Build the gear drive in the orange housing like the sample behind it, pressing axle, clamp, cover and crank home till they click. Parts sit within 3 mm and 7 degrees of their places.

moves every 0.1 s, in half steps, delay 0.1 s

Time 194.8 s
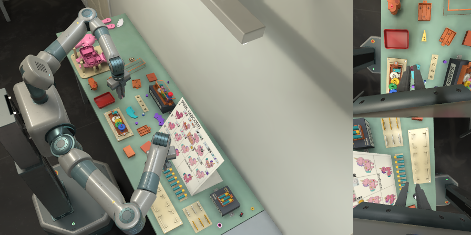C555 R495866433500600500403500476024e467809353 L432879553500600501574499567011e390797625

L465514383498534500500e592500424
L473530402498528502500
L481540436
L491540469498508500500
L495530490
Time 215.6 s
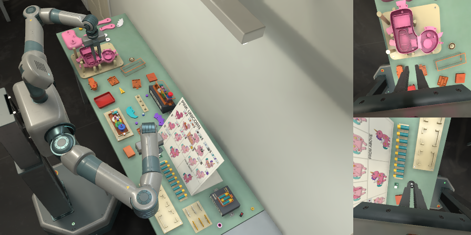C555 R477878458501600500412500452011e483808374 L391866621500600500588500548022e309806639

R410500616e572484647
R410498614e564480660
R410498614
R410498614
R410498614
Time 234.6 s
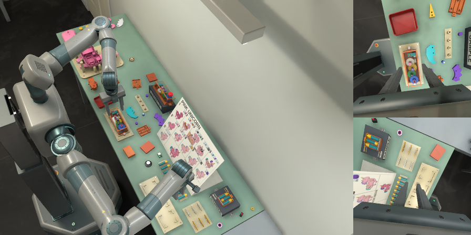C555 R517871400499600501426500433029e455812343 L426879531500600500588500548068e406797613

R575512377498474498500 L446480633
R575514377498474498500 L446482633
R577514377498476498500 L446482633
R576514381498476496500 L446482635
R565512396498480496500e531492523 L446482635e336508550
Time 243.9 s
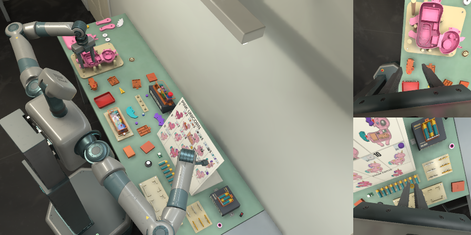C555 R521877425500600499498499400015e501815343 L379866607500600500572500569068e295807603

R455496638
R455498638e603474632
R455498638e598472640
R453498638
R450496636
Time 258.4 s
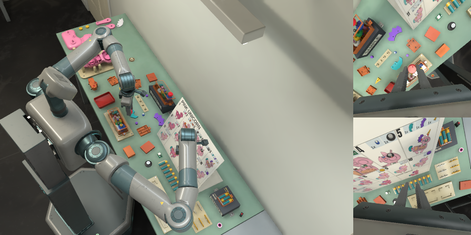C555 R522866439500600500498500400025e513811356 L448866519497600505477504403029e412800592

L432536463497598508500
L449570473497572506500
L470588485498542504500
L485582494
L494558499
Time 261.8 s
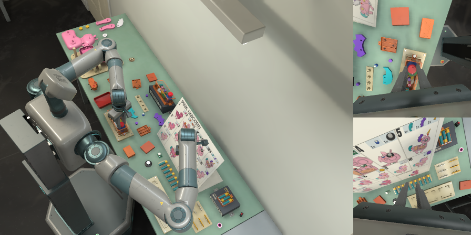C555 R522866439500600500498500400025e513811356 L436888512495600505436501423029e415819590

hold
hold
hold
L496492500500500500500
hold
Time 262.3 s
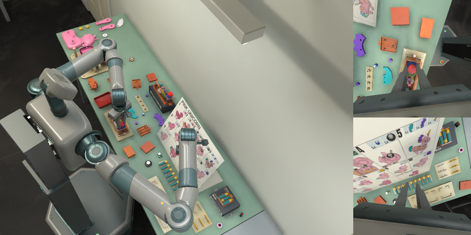C555 R522866439500600500498500400025e513811356 L436888512495600504436500423029e415819590

L498498500
hold
hold
hold
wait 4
L498498500500500500510
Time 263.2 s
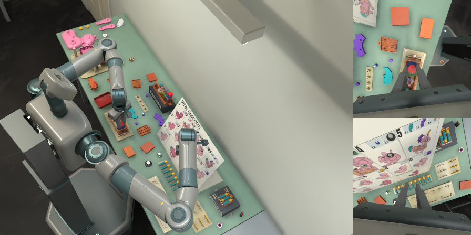C555 R522866439500600500498500400025e513811356 L436888512495600504436500423029e415819590

hold
hold
hold
L496492500
L496464500
L494434505500500498521
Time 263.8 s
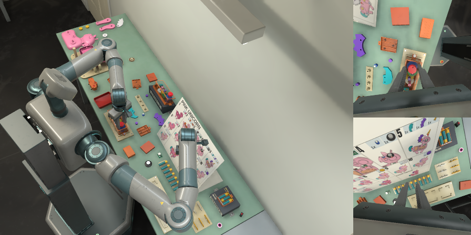C555 R522866439500600500498500400025e513811356 L436888512495600504436500423039e415819590

L486412522498500498500
L476408541498500496500
L466414560495500494500
L461426569493500493500
L463442564
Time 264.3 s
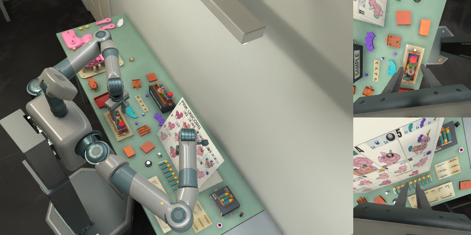C555 R522866439500600500498500400025e513811356 L434872518497600503436500423060e408807596

L469456550496500496500
L481474530
hold
hold
hold
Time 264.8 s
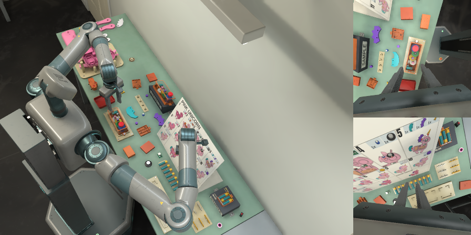C555 R522866439500600500498500400025e513811356 L428863527500600500436500423060e393803604

hold
hold
hold
hold
hold
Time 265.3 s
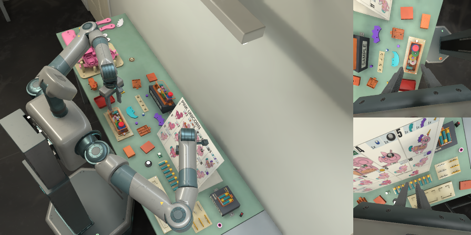C555 R522866439500600500498500400025e513811356 L428863527500600500436500423060e393803604

hold
hold
hold
hold
hold
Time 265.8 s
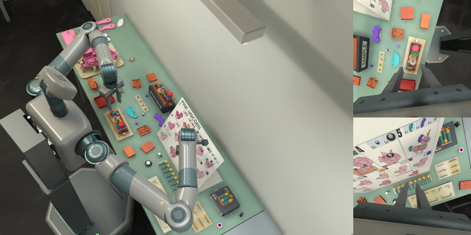C555 R522866439500600500498500400025e513811356 L428863527500600500436500423060e393803604

done
